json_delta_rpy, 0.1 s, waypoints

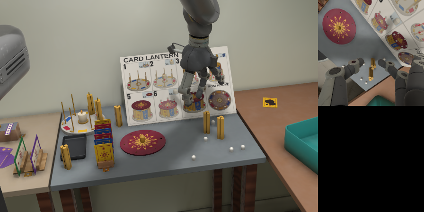R 622 -387 131, 5 9 -99, 86 -51 0, 39, tips 0 -32 176, 30 119 162, 0 30 178, -30 124 157. Camera -506 -407 688, 88 11 -46, 9 -99 -6

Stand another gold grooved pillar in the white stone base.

{"arm": {"position": {"x": -6.3, "y": -34.4, "z": -10.1}, "rotation": {"roll": 0.3, "pitch": -0.4, "yaw": 12.5}, "thumb": {"thumb_x": 0.0, "thumb_y": 0.2, "thumb_z": -0.1}, "index": {"index_x": 0.0, "index_y": 3.7, "index_z": -3.6}, "middle": {"middle_x": 0.0, "middle_y": 0.1, "middle_z": -0.1}, "ring": {"ring_x": 0.0, "ring_y": -0.1, "ring_z": 0.1}}}
